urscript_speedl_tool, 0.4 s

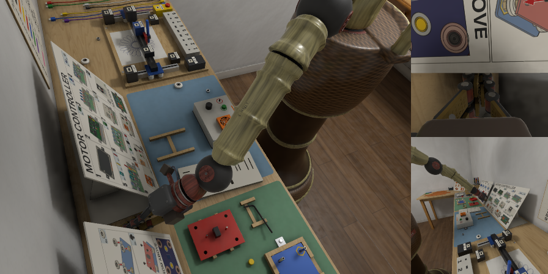R -124 727 221, -72 64 -28, -60 -77 -22, 0. Base. Camera 755, 8 81 58, 99 -10 0

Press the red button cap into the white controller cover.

speedl(in_tool([-0.005, -0.058, -0.068, 0.22, 0.03, -0.01]), a=5)
rq_move(255)
set_base([0.000, 0.000, 0.000])
